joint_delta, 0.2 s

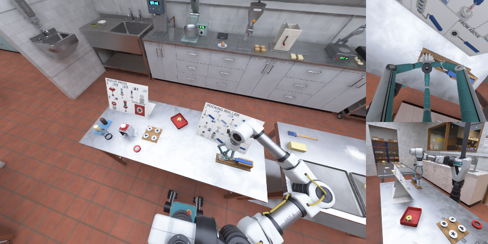R joints 106 57 -88 107 -82 98 -29, 489 -217 125, -1 0 -100, -19 -98 0, 25, tips 0 -19 199, 16 9 199, -16 9 199. Torso joints 260. Camera 150 6 952, 54 12 -83, 20 -98 -1

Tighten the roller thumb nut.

R514499481500504493849485t500510497i485493495m513492495
